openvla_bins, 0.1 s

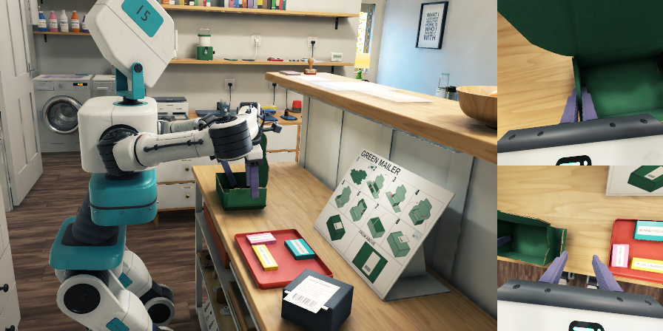R 12 71 1359, 4 86 51, 19 49 -85, 62. L -64 66 1718, 35 87 35, 19 30 -93, 9. Base. Camera 1400, 3 -96 -29

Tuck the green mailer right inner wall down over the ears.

127 140 134 136 129 127 123 128 128 128 128 128 128 0 128 128 128
